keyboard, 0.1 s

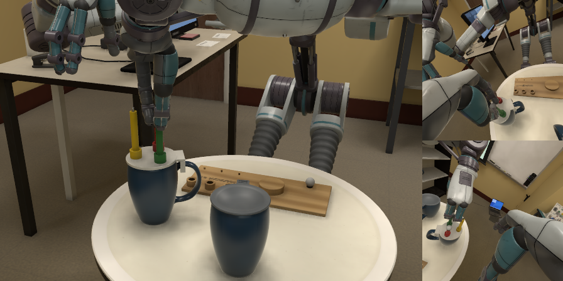R -218 194 846, 0 100 0, -38 0 -93, 119, tips 21 -13 152, 30 130 154, 6 130 155. L -85 262 713, 2 100 -1, 30 -2 -95, 8, tips 22 -42 153, 34 -71 154, 9 -70 154. Camera 474, 0 40 92, 100 -1 0

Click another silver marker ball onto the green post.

L> r2 x8
